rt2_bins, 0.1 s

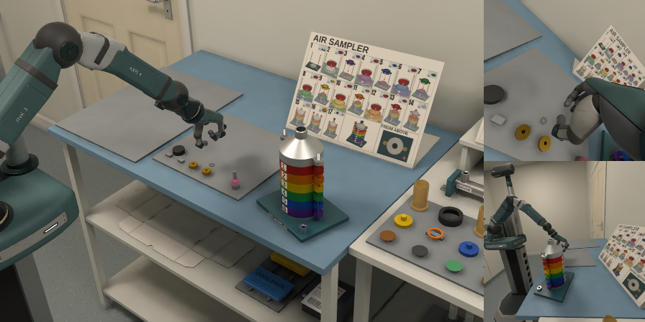R 108 650 80, 0 0 -100, 10 100 0, 11, tips 17 28 107, 17 66 108, 6 43 74. Base. Camera 1276 -416 1085, -58 59 -56, 74 67 -6

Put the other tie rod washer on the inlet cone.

0 128 128 119 128 128 128 224 128 128 128 128 128 128 128 128 128 128 128 128
